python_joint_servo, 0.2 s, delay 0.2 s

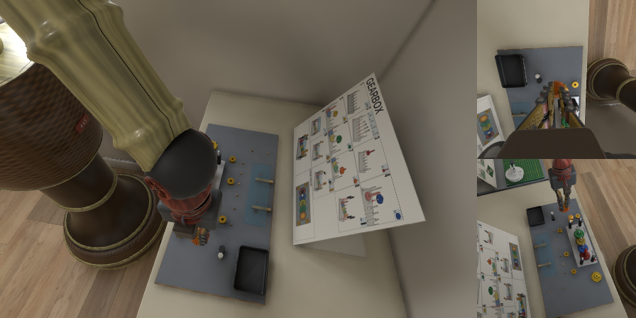R joints 26 35 34 75 1 36 68, 594 -277 111, -1 1 -100, -100 8 1, 9. Torso joints 351. Base. Camera 661 -419 606, 0 57 -82, 99 8 6
arm.servo_j([0.460, 0.615, 0.598, 1.308, 0.011, 0.632, 1.183])
arm.gripper.move(0.009)
torso.move(0.351)
base.move(0.000, 0.000, 0.000)

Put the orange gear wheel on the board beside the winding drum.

arm.servo_j([0.472, 0.724, 0.611, 1.239, -0.001, 0.570, 1.181])
arm.gripper.move(0.007)
